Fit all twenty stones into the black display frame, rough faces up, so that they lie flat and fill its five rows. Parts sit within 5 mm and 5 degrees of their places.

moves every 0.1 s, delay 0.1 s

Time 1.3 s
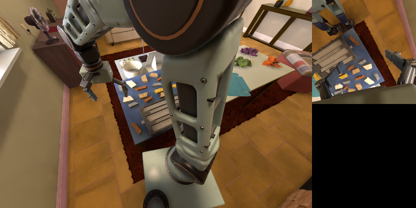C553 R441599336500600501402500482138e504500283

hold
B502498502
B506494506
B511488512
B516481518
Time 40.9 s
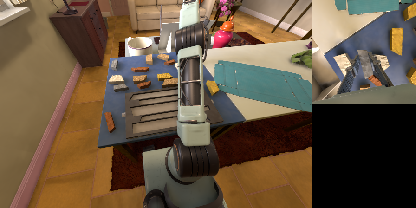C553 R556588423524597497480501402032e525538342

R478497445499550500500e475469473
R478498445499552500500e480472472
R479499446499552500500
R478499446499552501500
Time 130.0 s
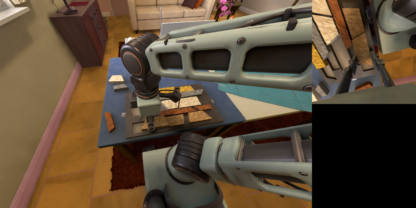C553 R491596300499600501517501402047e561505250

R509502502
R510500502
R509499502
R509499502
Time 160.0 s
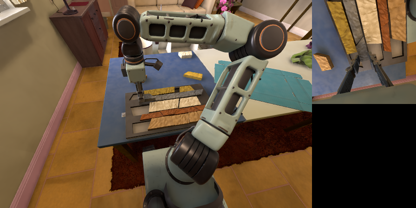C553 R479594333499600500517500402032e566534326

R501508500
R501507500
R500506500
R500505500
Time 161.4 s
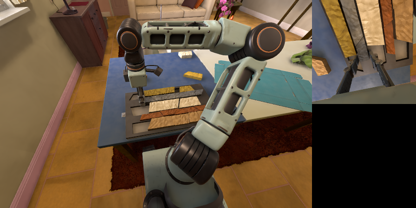C553 R479599333500600500516500401042e567535327

hold
R500491501500499500528
R499481504e497497500
R495480517500501500500e491497504
R490484533e485498508
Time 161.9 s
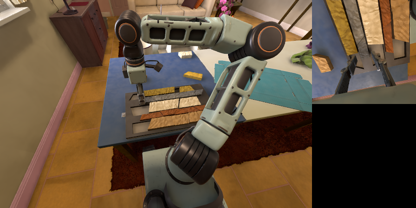C553 R479594335499600500517500401062e566535327

R486491545500502500500e479501512
R484497552500502500500e476504516
R484499556501502500500e473506517
R484500555501502500500e472507517
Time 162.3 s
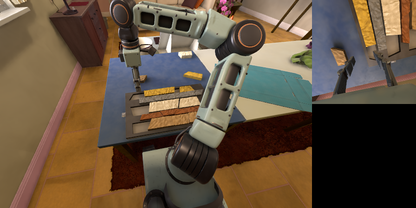C553 R473591355500600498514499401070e558535332

R485501550501502500500e473508515
R487503542502502500500e477508513
R492506530
R495509518
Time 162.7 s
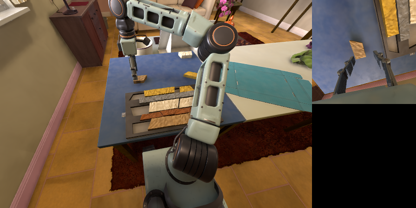C553 R467592375500600499511499401070e546539340

R497509508
R499506502
hold
hold
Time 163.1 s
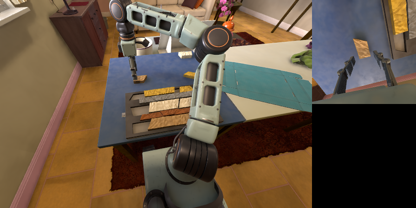C553 R467595379500600500511500401070e544541341

hold
R500507500500500500492
R500514500500501500490
R500516500
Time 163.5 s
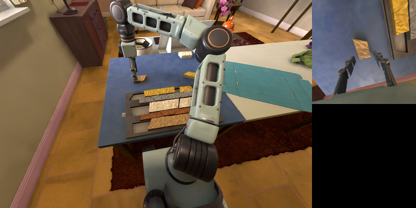C553 R467597379500600500511500401062e544541341

R500513499500500500495
R500509500
R500506500
hold
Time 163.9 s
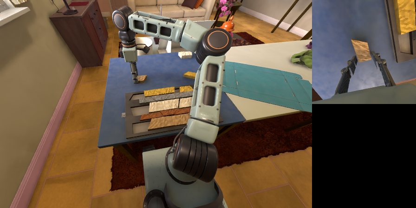C553 R467602379500600500511500401054e545543342

hold
R500500500500500500480
hold
hold
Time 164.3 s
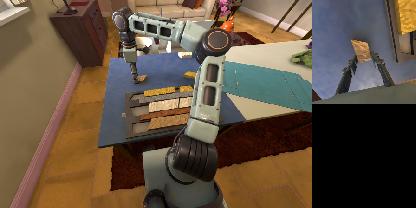C553 R467603379500600500511500401047e545544342

hold
hold
hold
hold
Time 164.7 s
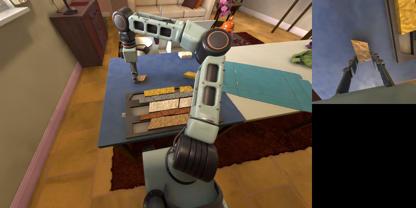C553 R467603379500600500511500401047e545544342

hold
R500490500
R500479498
R501469488
R503466475500499500500e505477484
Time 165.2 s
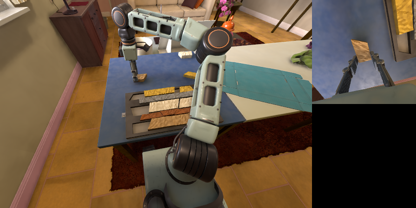C553 R467598378500600500511500401046e545542341

R506476456e514472476
R507490441500499500500
R507498436499498500500
R508500435e519489482
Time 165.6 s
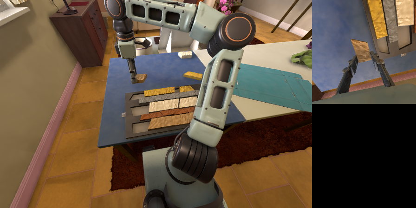C553 R469588360499600501512501401046e551531332

R508500435498499499500e516491484
R508500434499498500500e514491483
R507500433499498500500e511491484
R508500435e508492487
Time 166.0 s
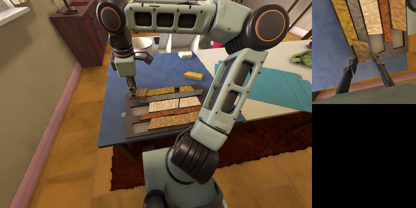C553 R472588332499600501515501401046e559526323

R507500440498499499500e504493489
R506501445498498500500e501494491
R504504457e500496495
R504507471e498497498
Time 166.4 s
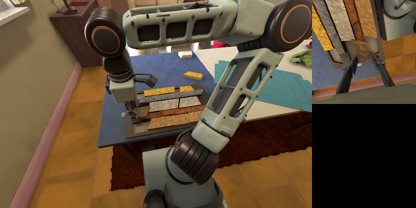C553 R474588305499600501517501401046e561522318

R501507486e498499500
R500505496e499500501
R500503500e499501501
hold
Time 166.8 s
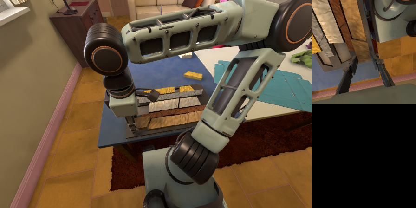C553 R475592297499600500517500401046e561521317

hold
hold
R500505500
R501511500
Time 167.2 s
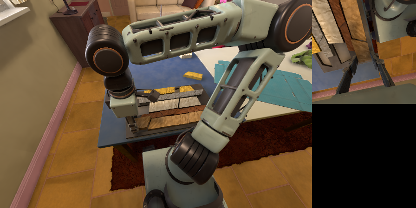C553 R475592297499600499517500401046e561522317

R502511500
R501507500
R501506500
R500506500e499502503
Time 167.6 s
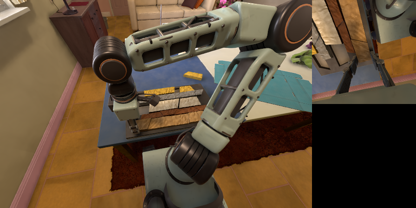C553 R476597297499600499517500401046e562522317

R500505500
R500504500
hold
hold
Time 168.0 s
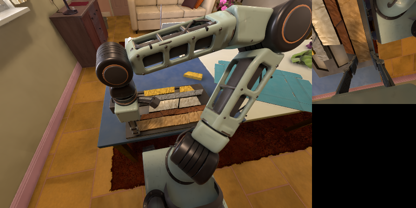C553 R476599297499600500517500401046e561522318

hold
R500500500500500500510
R500500500500500500509
hold
hold
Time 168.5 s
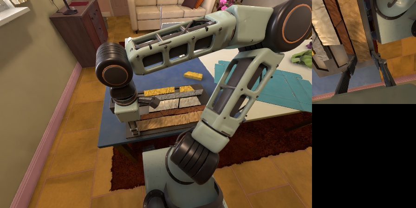C553 R476599297499600500517500401056e561522318

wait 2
R501490501500500500507
R504480504
R513480516500503500500e518511500
R524485530500505500500e529519500
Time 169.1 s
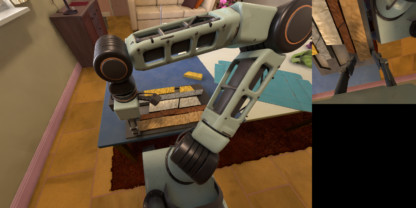C553 R477595298499600500517500401063e563522317

R533492541500506500500e536524497
R537498546500507499500e537526494
R539500548500508499500e534525491
R539500548501508499500e530522490
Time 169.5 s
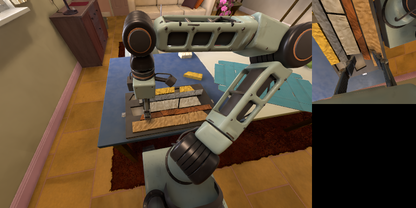C553 R490591315498600499508499400063e577533316

R540500548501508499500e525509479
R540501549501508499500e520503476
R539500548502508499500e512495475
R538500549502508499500e508494480
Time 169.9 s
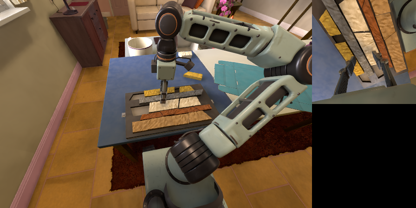C553 R508591336498600499496499400063e589540309

R539499549501508499500e505500491
R539500549501507499500e501497494
R539500549501507499500e497492495
R539500549502508498500e496496502
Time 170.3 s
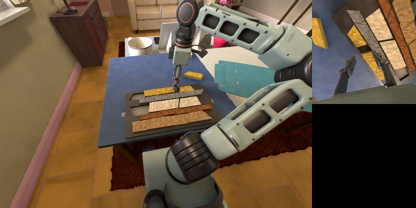C553 R525591357498600498484498401063e592539303

R540500550502508498500e497503510
R538500548502507499500e496506514
R535501545501507499500e494507516
R531502540501507499500e493507516
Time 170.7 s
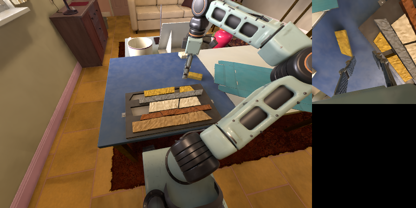C553 R542591377499600499473499404063e590540307

R522506528502505499500
R513510517
R506510509501501499500
R502507503
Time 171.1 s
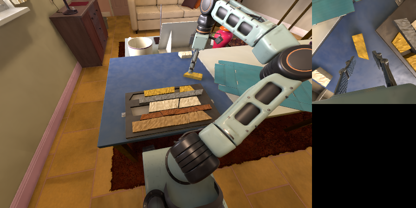C553 R553593390499600499466499406063e589543313

R500503501501500499500
hold
hold
hold
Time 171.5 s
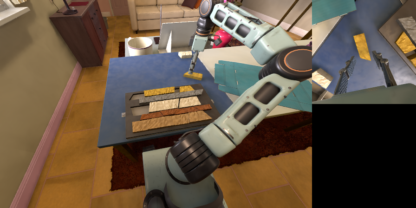C553 R553595391500600500466500406063e589543313

R500507500500500500492
R500514499500500500490
R500515500
R500512500500500501494
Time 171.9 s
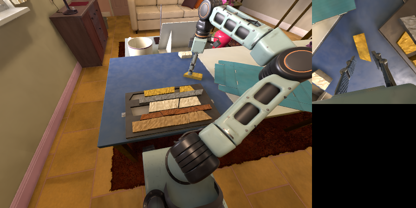C553 R553598391500600500465500406054e590544313

R500509500
R500506500500500500500
R500503500
hold
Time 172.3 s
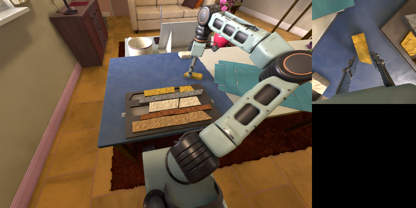C553 R553603391500600500465500406048e591546313

hold
R500500500500500500480
hold
hold
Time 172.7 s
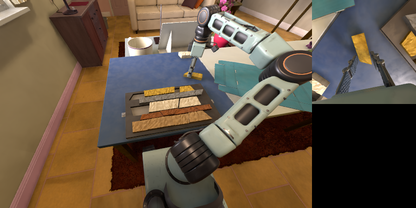C553 R553603391500600500465500406047e591546313

hold
hold
hold
hold
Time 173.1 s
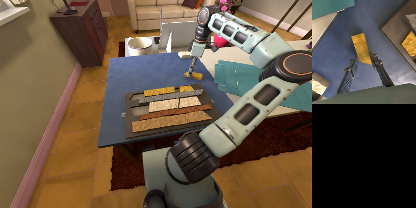C553 R553603391500600500465500406040e591546313

hold
R499491500
R498480499
R491470495500498500500e493489500
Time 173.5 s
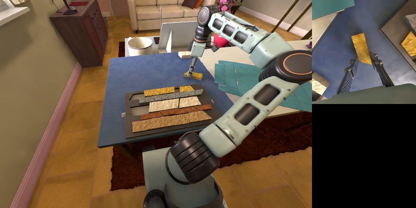C553 R553602391500600500465500406039e590545312

R481467489500497500500e491487500
R465476481500494499500e491486498
R451488473500492499500e492487499
R446497470500491500500e492490501
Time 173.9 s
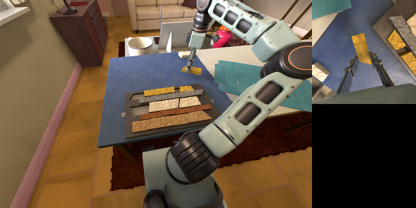C553 R544590386500600500470500404039e587540312

R445500469499491501500e490492504
R445500469499491501500e487492507
R445499469499491500500e484491510
R444500469499491501500e480490512
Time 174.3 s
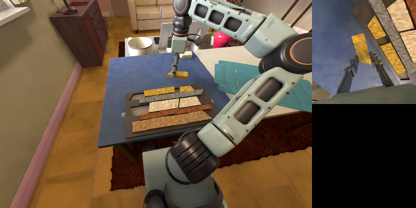C553 R521589373500600500484500401039e583536313

R444500470499491501500e477490513
R445500470500491501500e474491514
R444499469500491500500e470490515
R445499469500491501500e467490516
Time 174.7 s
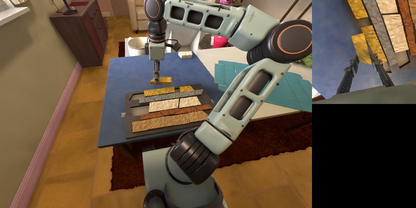C553 R496589359500600500497500400039e572531319

R445499470500491501500e464490515
R450500472499491501500e464491513
R456501476499492501500e466493511
R467505482500495501500e474497509
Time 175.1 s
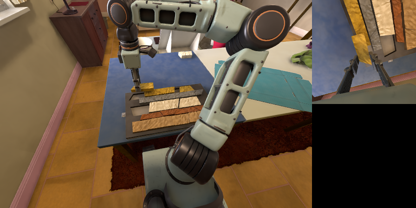C553 R472589346500600500511500401039e557526325

R478508488500497501500
R490507495
R498505500
R500502500500500500500
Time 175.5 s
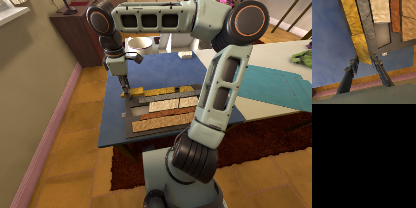C553 R462592341499600500517500401039e549526328

hold
R500499500
hold
R501501501
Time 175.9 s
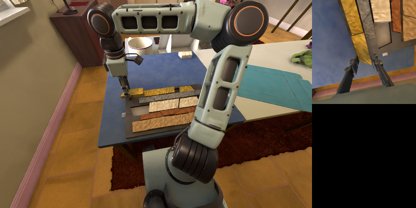C553 R462593341499600500517500401039e549526328

R501506501
R503511500500499499500
R505509501
R508504502
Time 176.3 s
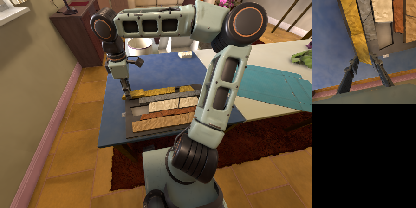C553 R463596341500600500518500402039e549526329

R510500502
R510499501
R509500501
R510500502
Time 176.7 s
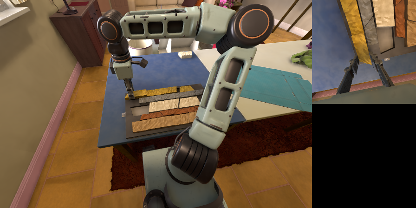C553 R466597341499600500518500402039e553527328

R510499502
R509499501e507504500
R505501501
R501503501
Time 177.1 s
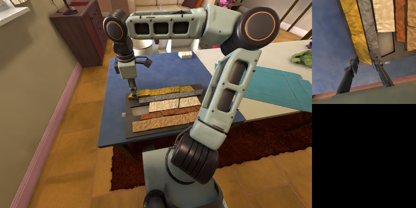C553 R470597342500600500518500402039e556528327

R500505500
R500506499
R500505500
R499503500
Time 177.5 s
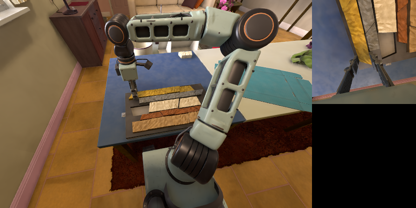C553 R470599342500600500518500402039e556529327

R499501500
R500500500
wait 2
R500500500500500500510
R500500500500500500509
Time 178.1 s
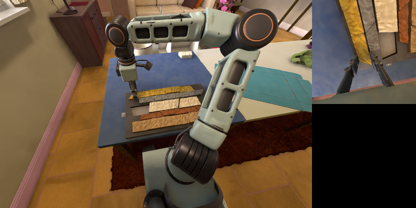C553 R470600342500600500518500402039e556529328

hold
hold
hold
hold
R501489501500500500528
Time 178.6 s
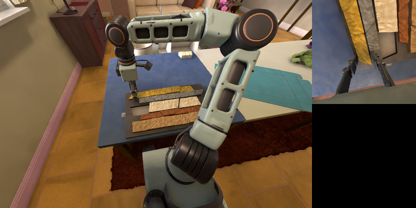C553 R470600342500600500518500402049e556529328

R504478505500500499500
R514477519502501497500e503496495
R525483535503502495500e506500497
R534491546503501494500e508503499
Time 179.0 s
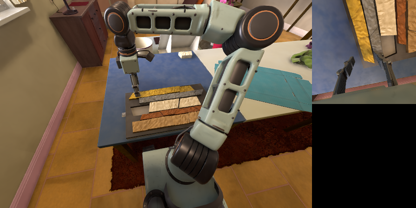C553 R475592348503600502517501401077e557527326

R538498551504501493500e507504500
R540500554505502493500e506505501
R540500553505502493500e503505503
R540500554505501492500e500505504
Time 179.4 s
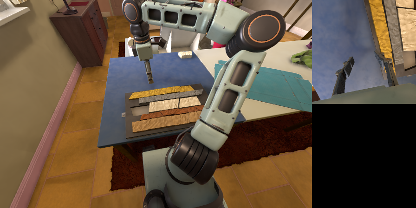C553 R491590370512599506515505401077e560529326

R540500555505501492500e498505506
R540500555505502492500e496506508
R539500553505502492500e495507509
R539500554506501492500
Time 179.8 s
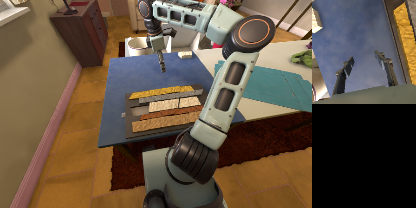C553 R509591394523597511513508401077e560532329

R540500554506501492500
R540500554505501492500
R539499555505501492500
R539499555506501492500
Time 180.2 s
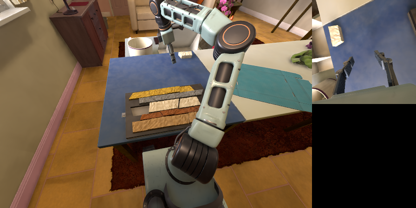C553 R527591417534593516512512402077e555537335

R538499553506501492500
R537500552506501493500
R533501547505501493500
R525504536504500494500
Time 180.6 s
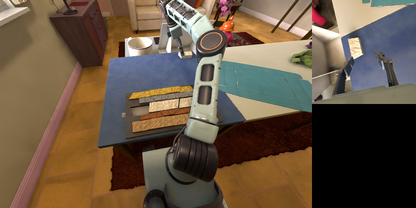C553 R544591439544588520511517402077e545545343

R515508524504500496500
R507508513
R501507506
R499503502501499499500
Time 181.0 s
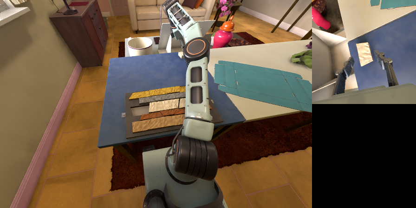C553 R550594448548585522511519403077e537552348

hold
hold
R504509502500500500492
R507519503499500500490
